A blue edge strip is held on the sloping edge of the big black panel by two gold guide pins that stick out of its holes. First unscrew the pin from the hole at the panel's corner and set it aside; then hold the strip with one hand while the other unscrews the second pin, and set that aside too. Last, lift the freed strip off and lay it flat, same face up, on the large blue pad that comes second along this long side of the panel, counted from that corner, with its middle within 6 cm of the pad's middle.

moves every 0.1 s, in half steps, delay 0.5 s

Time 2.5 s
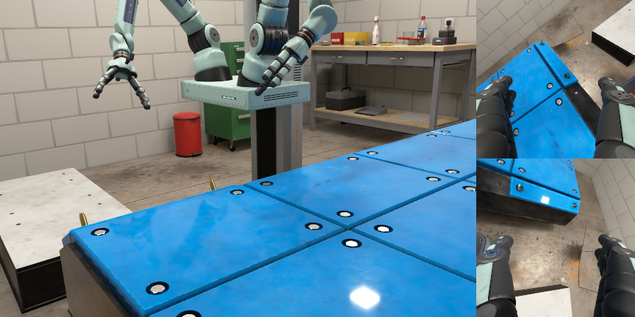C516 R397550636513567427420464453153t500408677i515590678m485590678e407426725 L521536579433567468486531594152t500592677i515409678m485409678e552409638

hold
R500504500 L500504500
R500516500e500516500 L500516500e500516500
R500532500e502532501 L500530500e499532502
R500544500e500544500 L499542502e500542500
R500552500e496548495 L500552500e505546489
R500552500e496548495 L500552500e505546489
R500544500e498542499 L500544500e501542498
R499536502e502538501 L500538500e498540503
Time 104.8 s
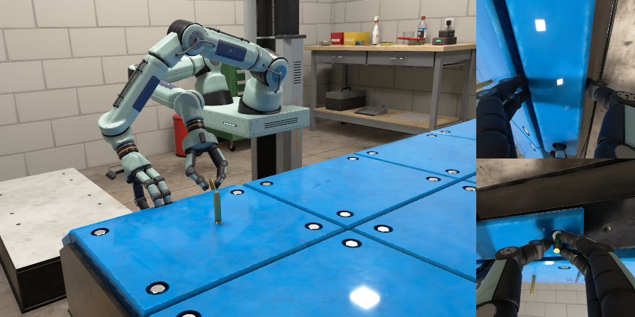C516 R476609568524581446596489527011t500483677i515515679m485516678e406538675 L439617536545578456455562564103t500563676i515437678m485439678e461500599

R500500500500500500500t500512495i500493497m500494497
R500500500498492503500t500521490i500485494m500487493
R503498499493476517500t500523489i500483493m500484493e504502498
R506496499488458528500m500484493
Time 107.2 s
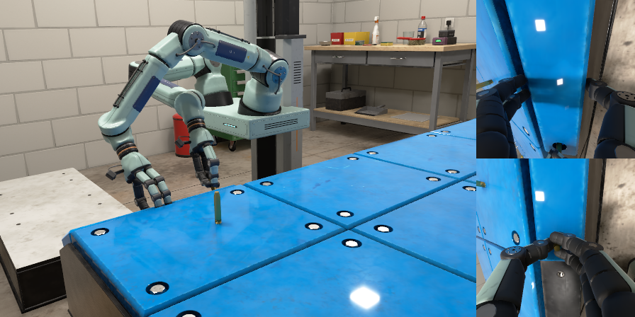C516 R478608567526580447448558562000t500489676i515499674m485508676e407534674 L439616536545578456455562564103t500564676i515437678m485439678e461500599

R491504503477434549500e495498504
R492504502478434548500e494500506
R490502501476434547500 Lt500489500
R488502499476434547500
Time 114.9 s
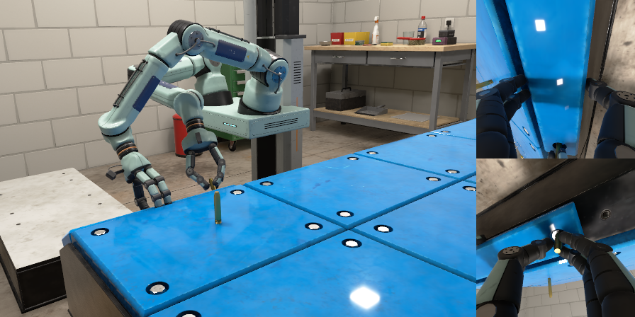C516 R476609569524581446597475506006t500485677i515514678m485514679e406537675 L439617536545578456454562564103t500563677i515437679m485439677e461500600

R503498499497488508500t500521488i500484492m500482492e499502502
R506496499491470520500t500518490i500488494m500484493
R507494500486452532500t500519490
R506494502483440539500t500521489i500492496m500482492e500494500
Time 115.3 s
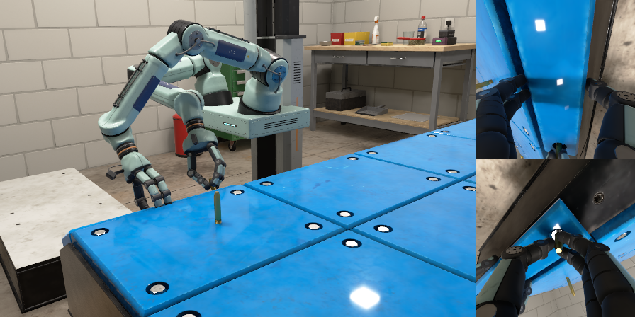C516 R476609569524581446593465489000t500489676i515511678m485512678e406537675 L439617536545578456454562564103t500563677i515437679m485439677e461500600

R508496503481434543500t500525486i500489495m500479490
R507496504480432544500t500527484i500488494m500478489
R507498504479430546500e501494498
R506498506480430547500e499498502
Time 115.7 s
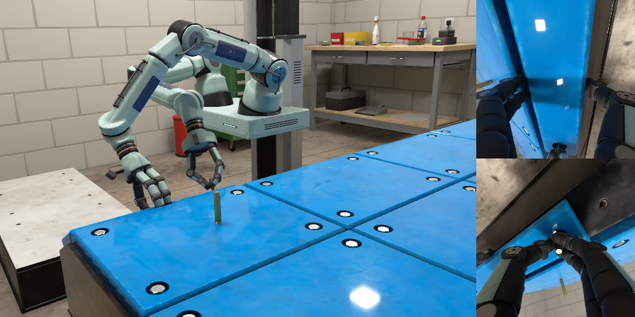C516 R476609568524581446597478509000t500490675i515502674m485510677e406537675 L439617536545578456455562564103t500563677i515436679m485439677e461500600

R506500509480430547500e501496498 L503500495
R506500509480430547500e501492498
R503502509480432547500e501492498
R503502509480432547500e497494501
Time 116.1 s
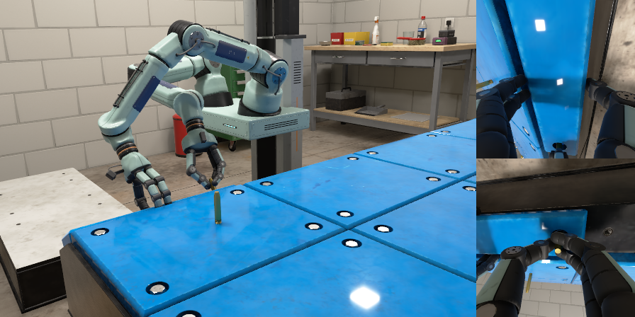C516 R476609568524580446582512555000t500490676i515500673m485509677e406536675 L439617536545578456455562564103t500563677i515437679m485439677e461500600

R502502511480432547500e496492502
R501504510482432548500e500494500
R501504510482432548500e500494500
R498504511480432547500e496496502
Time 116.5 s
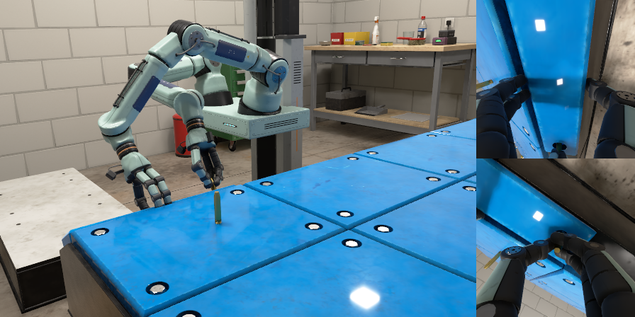C516 R476608567524580446537544582000t500489676i515500673m485508676e407535675 L439617536545578456454562564103t500563677i515437679m485439677e461500600

R496504509480432547500e496492502
R496504509479432549500e496494502
R494504508479434549500e496494502
R493506507479434549500e499492502
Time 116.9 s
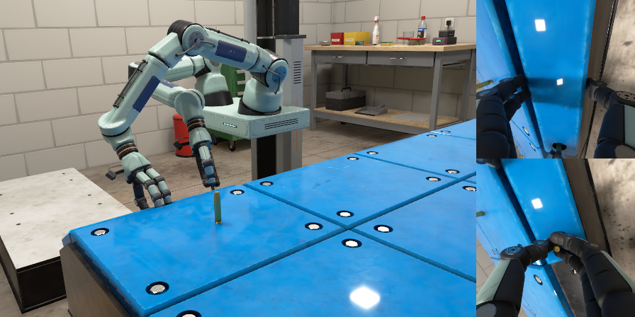C516 R477608567525580446478559578000t500488676i515499673m485508676e407534674 L439617536545578456454562564103t500563677i515436679m485439677e461500600

R491504506478434550500e497490501
R491504506477434552500e499490502
R489504505477434549500e496496502 Li500503500m500505501
R488504504477434549500e496492502
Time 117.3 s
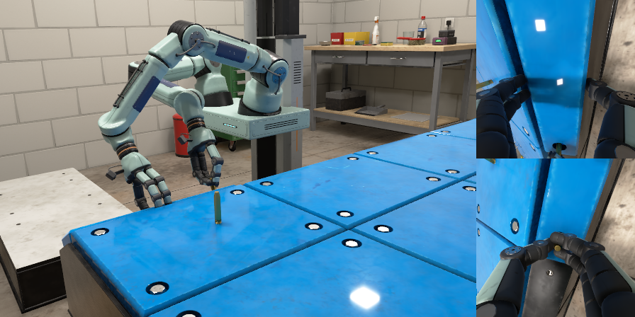C516 R478608568527580447428553544000t500489676i515499673m485507675e407534674 L439617536545578456455562564103t500563677i515436679m485439677e462501600

R489504502475436548500e496494502
R487504501475436548500e493494503
R486502500478434548500t500526485m500491496e495496504
R485500497479434549500e496496502
